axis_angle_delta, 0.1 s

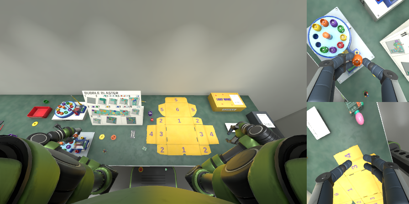R 301 -481 912, 0 0 -100, -94 34 0, 26, tips 0 -23 146, 12 21 147, -12 21 147. L 321 524 873, 23 22 -95, 74 -68 2, 18, tips 0 18 145, 12 -17 147, -12 -17 147. Base. Head 0 54. Camera 104 0 1565, 58 0 -81, 0 -100 0

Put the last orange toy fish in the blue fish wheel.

right position: 0.0 0.0 0.0; gripper: 2.6; thumb: 0.0 0.0 0.0; index: 0.0 0.0 0.0; middle: 0.0 0.0 0.0
left position: -2.4 3.6 -0.9; rotation: -0.46 0.33 0.82 18.8; gripper: 0.3; thumb: 0.0 -0.5 -0.2; index: 0.0 0.5 -0.1; middle: 0.0 0.4 -0.1
base: 0.0 0.0 0.0
